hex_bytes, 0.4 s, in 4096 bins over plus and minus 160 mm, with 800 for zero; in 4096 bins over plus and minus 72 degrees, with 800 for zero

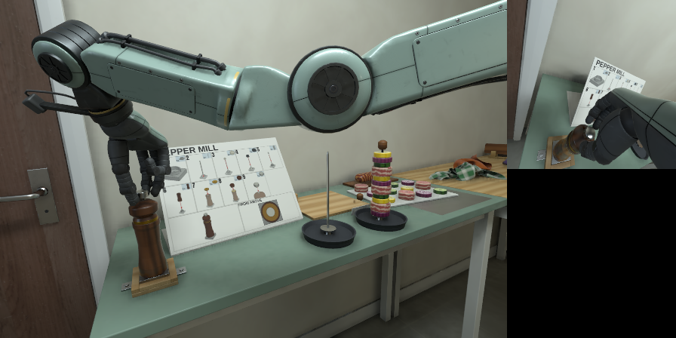R -236 125 484, -1 100 0, 19 0 98, 35, tips 19 29 149, 31 83 150, 8 83 150, -13 48 80. Base. Camera 325, -1 19 98, 100 6 0

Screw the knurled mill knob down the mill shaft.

80080080080080078EB2D800800800800800800800800800800800800800800800
